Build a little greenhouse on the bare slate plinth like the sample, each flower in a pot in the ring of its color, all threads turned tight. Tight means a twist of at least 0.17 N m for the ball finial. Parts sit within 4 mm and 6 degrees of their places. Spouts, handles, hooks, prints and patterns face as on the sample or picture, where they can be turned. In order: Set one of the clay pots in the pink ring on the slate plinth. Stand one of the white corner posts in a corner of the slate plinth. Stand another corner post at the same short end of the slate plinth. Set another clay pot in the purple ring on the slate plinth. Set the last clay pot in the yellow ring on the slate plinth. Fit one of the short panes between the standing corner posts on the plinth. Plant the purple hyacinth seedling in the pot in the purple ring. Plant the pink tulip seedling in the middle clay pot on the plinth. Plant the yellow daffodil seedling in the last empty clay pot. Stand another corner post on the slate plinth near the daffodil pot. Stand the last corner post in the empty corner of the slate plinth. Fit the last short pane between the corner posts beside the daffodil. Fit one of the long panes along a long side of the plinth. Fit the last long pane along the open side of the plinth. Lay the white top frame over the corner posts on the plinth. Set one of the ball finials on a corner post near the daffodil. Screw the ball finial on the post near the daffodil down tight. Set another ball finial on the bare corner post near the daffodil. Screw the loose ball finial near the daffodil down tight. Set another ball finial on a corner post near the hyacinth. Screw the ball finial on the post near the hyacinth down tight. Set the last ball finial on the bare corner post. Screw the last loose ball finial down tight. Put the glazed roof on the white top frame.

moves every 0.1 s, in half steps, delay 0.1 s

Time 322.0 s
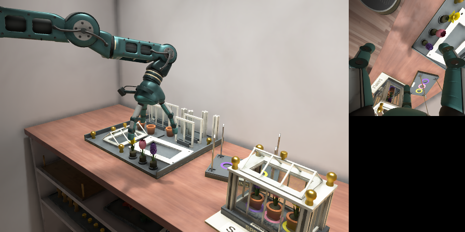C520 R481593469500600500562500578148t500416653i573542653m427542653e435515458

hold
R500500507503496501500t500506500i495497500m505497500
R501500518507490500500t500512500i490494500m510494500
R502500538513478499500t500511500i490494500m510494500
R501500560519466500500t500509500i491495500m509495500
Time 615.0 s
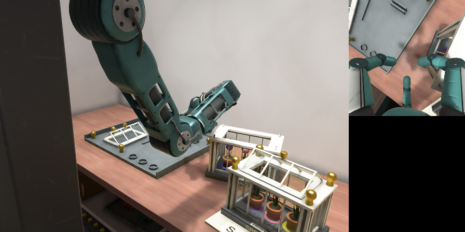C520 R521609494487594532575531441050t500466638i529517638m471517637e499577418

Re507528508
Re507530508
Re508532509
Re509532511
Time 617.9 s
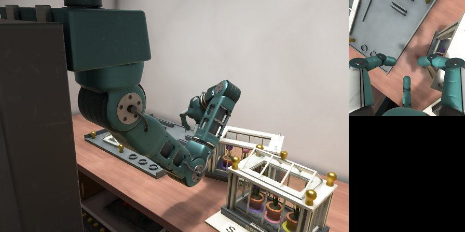C520 R521608494488593534575531442050t500466638i529517638m471517637e510607430

R500460500
R500472500498500501500
R500484500495500503500
R500492500493500504500
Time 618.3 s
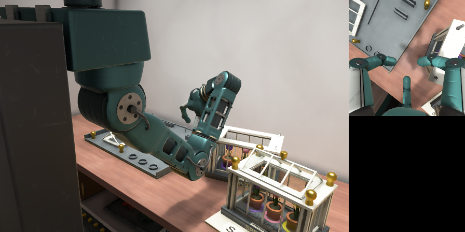C520 R521601494488593534575531442050t500466638i529517638m471517637e512603432

hold
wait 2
Rt500498502i502501502m498501503
Rt500488509i511506509m489507510
Rt500474514i527516515m473516515
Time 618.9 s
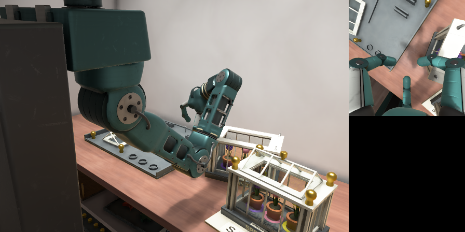C520 R521600494487594532575531441051t500466638i529517638m471517638e513601433

Rt500462512i537522512m463522512
Rt500465506i533519505m467519505
Rt500477501
Rt500488499
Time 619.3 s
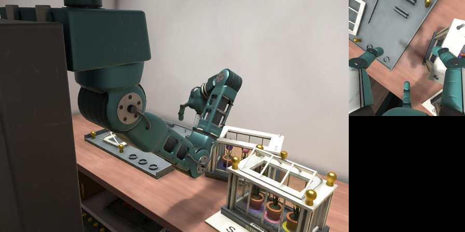C520 R521600494487594532575531441132t500428654i565538654m434538654e513602433

Rt500495499
hold
hold
R503500512501502497500t500511500i495497500m505497500
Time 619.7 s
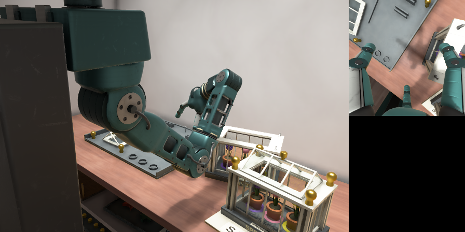C520 R521600494487594532575531441148t500416653i573542652m427542653e513602433

R508500525500506493500t500513500i490494500m510494500
R515498544499512487500i490494500m510494500
R522500564499518482500t500507500i490494500m509495500
R528510581499522479500t500505500i490494500m509495500
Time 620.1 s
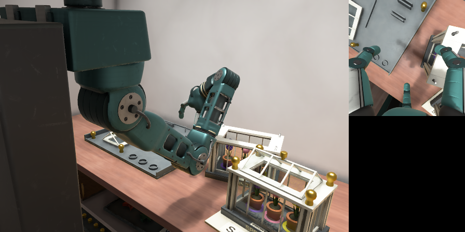C520 R523600499493594532574527438130t500428653i564537653m436537653e512600436

R532526591500524477500t500504500i490494500m509495500
R532540591502524476500t500505500i490494500m509495500
R532552588502524476500t500506500i490494500m509495500
R532558588502524476500t500507500i490494500m510494500
